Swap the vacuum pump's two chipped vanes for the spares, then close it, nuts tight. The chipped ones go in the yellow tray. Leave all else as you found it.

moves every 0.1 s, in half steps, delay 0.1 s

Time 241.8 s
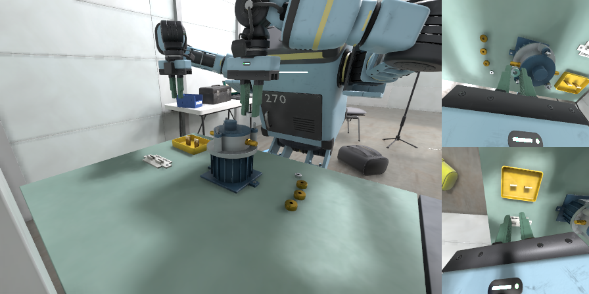C522 R460524447500600500592500461018e447481522 L514528375500600501423500564019e586488353

L411502516e426492546
L438512512
L466522505
L485524499
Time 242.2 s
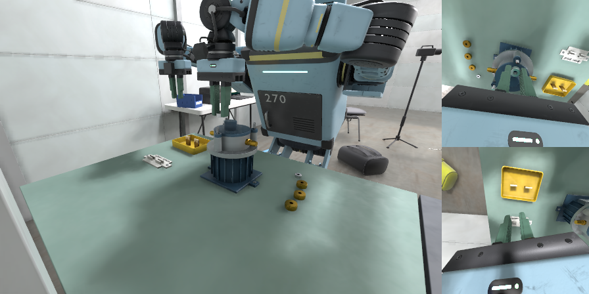C522 R460524447500600500592500461018e447481522 L500531378500600500423500564019e574488360

L495522497
L500514500
L500506500
hold
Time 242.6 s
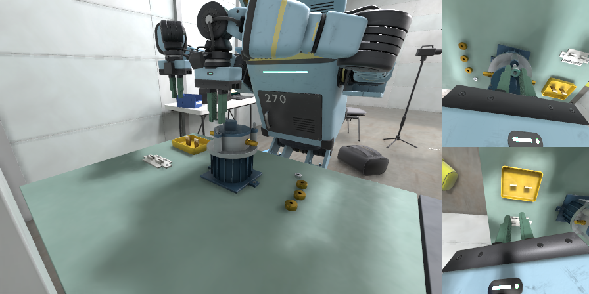C522 R460524447500600500592500461018e447481522 L499534377500600500423500564019e574489360

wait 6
L501502498
L503506499
L503508499
L501510498
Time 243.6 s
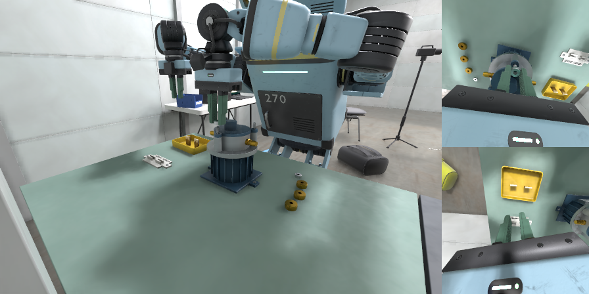C522 R460524447500600500592500461018e447481522 L500535377500600500423500564019e574490360

L500510500
L500510500
L500510500
L500510500
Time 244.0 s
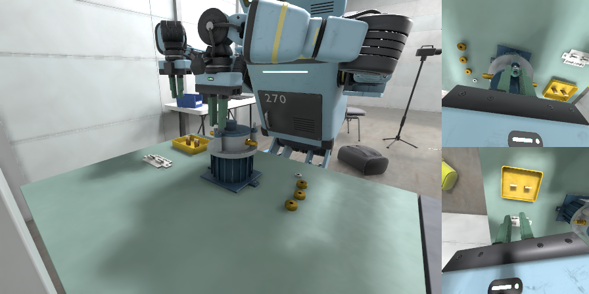C522 R460524447500600500592500461018e447481522 L500537377500600500423500564019e574491360

L500510500
L500510500
L500512500
L500512500
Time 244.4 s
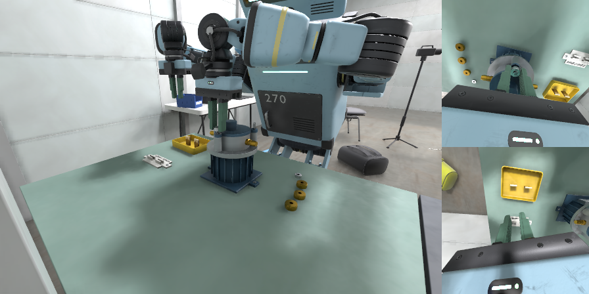C522 R460524447500600500592500461018e447481522 L500539377500600500424500564019e574493359

L500510500
L500508500
L500506500
hold
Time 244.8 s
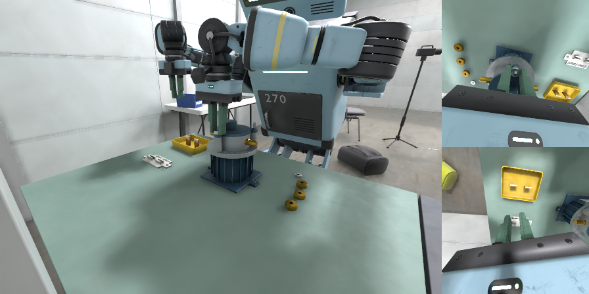C522 R460524447500600500592500461018e447481522 L500541377500600500424500564019e574493359

hold
L500500500
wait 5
L500500500500500500512
hold
hold
hold
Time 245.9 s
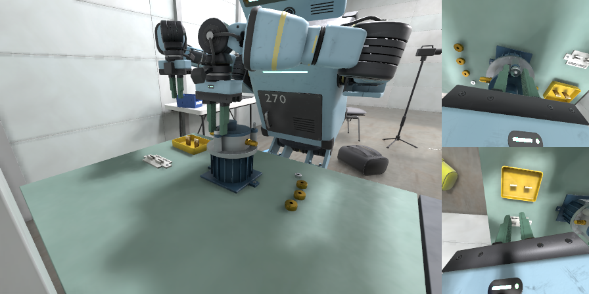C522 R460524447500600500592500461018e447481522 L500541377500600500424500564031e574493359

L500494500
L500484500
L504466500
L513450502
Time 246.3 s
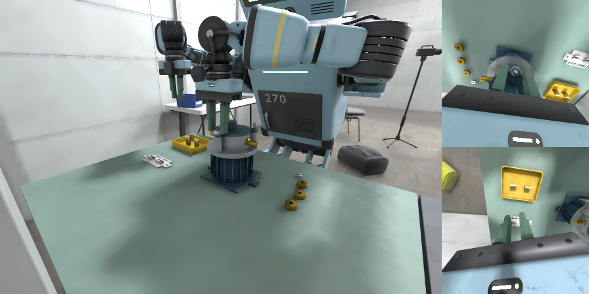C522 R460524447500600500592500461018e447481522 L500538377500600500423500564031e574492359

L533452505501500498500
L562468511
L585484513
L600496514e577500458
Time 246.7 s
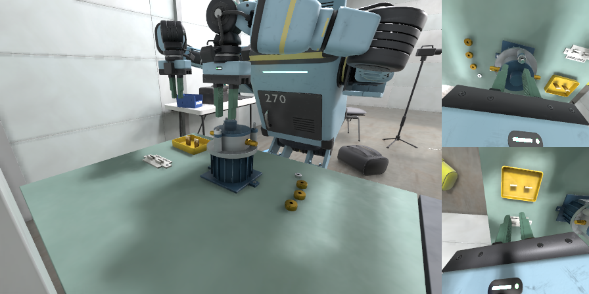C522 R460524447500600500592500461018e447481522 L512529379500600500423500564031e583489354

L606504515e582502461
L608504516e581504467
L607502518e581502473
L607504518
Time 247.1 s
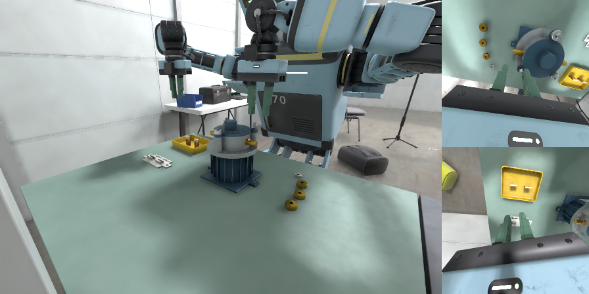C522 R460524447500600499592500461018e447481522 L534529383500600500423500564031e601489347

L601512517501500498500
L591520514
L577534512
L560552510
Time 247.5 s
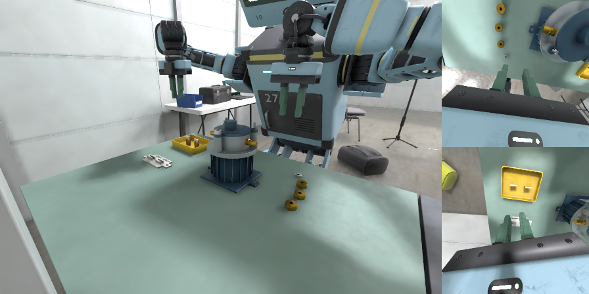C522 R460524447500600500592500461018e447481522 L552532386500600500424500564031e617492344

L541570507
L523586503
L511596501e516548499
L504598500e511546501
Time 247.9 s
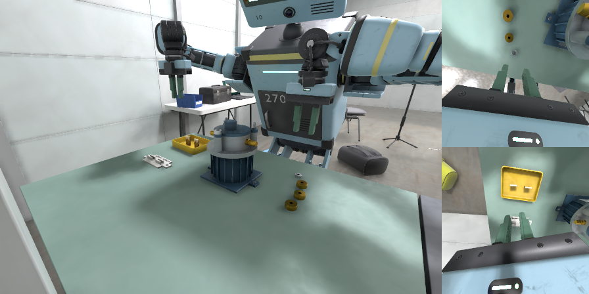C522 R460524447500600500592500461018e447481522 L560551387500600500424500564031e623502343

L503586499
L501570498
L500554500
L500538500
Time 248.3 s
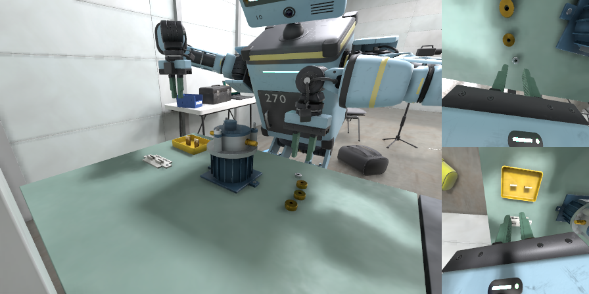C522 R460524447500600500592500461018e447481522 L561567387501600500424500565031e624510344

L500522500
L500510500
hold
hold
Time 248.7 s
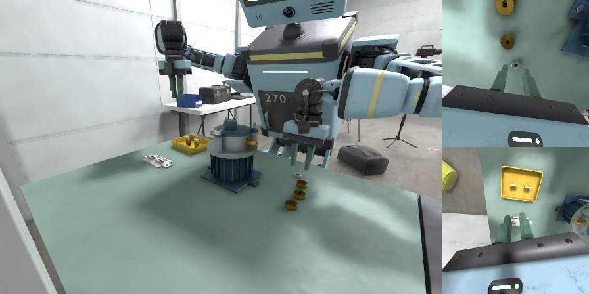C522 R460524447500600500592500461018e447481522 L561570387500600500424500565031e624512344

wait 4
L498508499
L498518499
L499528502
L499532502
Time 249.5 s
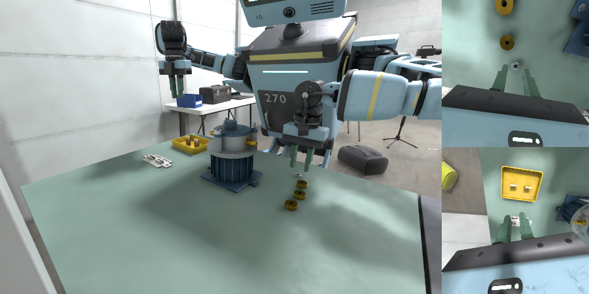C522 R460524447500600500592500461018e447481522 L561574387501600500424500565031e624514344

L498530499499500502500
L498522499
L500512500
hold
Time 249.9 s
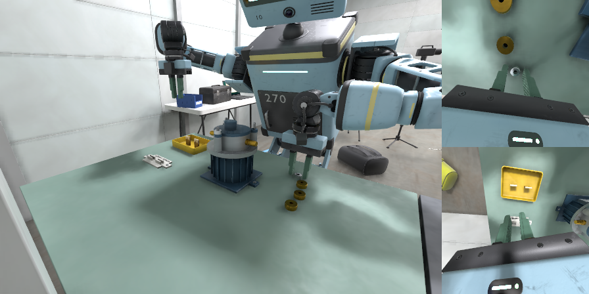C522 R460524447500600500592500461018e447481522 L560579387500600500424500565031e624517345

hold
L500500500500500500483
hold
hold
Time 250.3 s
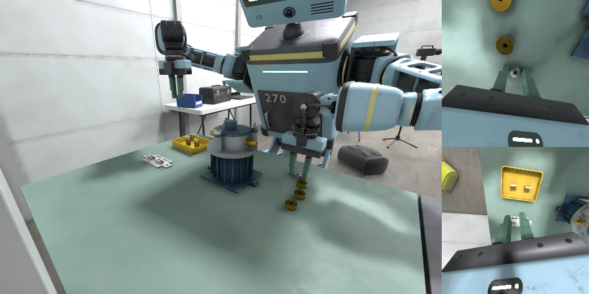C522 R460524447500600500592500461018e447481522 L561579387500600500424500565020e624517345

hold
hold
L500500500500500500494
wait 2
L500488500
L500472500
L500448500e499466493
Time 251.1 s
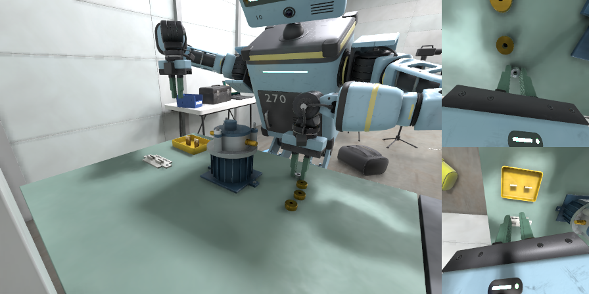C522 R460524447500600500592500461018e447481522 L560576387500600500424500565019e624516344

L502426501
L502406501
L500396500
L497394501
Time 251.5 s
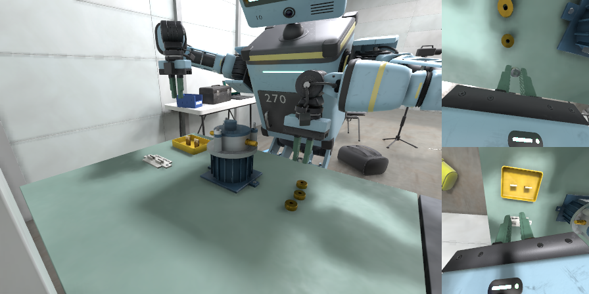C522 R460524447500600500592500461018e447481522 L560557387499600500424500565019e623505343

L495396502e484438501
L484404501
L470418501
L453438501
